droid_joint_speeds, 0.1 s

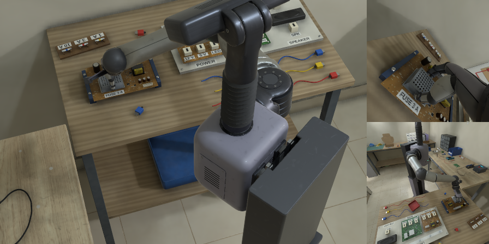R joints 86 33 74 85 49 73 -83, 598 -128 41, 0 0 -100, 84 -54 0, 44, tips 13 10 105, 20 67 105, 5 67 105, -9 34 52. Torso joints 826. Base. Camera -347 611 1365, 40 -45 -80, -76 -64 -2

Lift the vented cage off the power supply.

[0.01, -0.01, 0.00, -0.01, 0.01, 0.00, -0.01, 0.64, 0.000, 0.000, 0.000, 0.000, 0.000, 0.000, 0.000, 0.000, 0.000, 0.000, 0.010, -0.020, 0.000, 0.000, 0.000, 0.00]
